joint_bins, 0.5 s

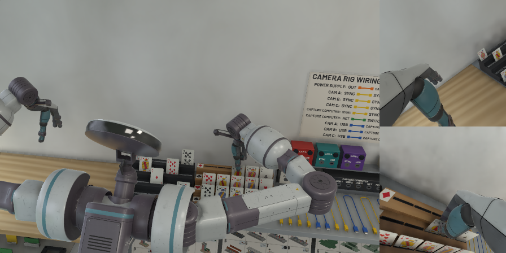R joints 139 68 -91 116 -107 87 -126, 702 -348 132, -17 -8 -98, 98 -15 -15, 0, tips 21 47 153, 25 67 155, 9 54 86. L joints 123 96 -44 128 96 -92 34, 490 450 305, 0 0 -100, -100 0 0, 119, tips 21 14 152, 30 -130 154, 6 -130 154. Torso joints 279. Camera -953 -417 1117, 88 16 -44, 20 -98 4

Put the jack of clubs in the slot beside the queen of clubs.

131 124 132 124 132 133 126 7 128 124 128 127 134 128 128 128 132 128 128 128 128 128 128 128 255 128 128 128 128 128 128 128 128 128 128
